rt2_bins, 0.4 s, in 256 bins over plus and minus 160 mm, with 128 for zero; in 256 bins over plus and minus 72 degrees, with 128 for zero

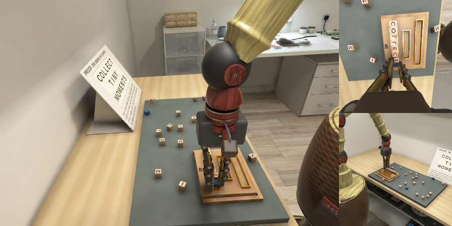R 489 -125 72, -1 0 -100, -93 37 1, 15. Camera 703 157 472, -30 -80 -53, -93 38 -5

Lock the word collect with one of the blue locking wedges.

0 129 128 132 128 128 128 255
